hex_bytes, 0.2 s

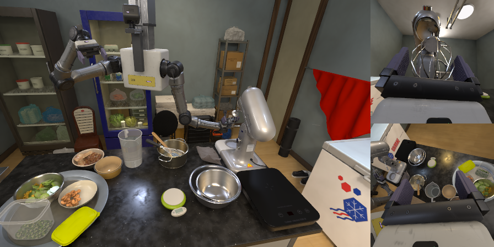R -435 130 920, 60 53 -60, -74 10 -66, 94. L 356 548 1188, 11 -79 -61, -96 7 -27, 94. Base. Camera 1569, 2 45 89, 100 -4 0

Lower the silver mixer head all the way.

8008008008008008000008578067AC800800800000800800800
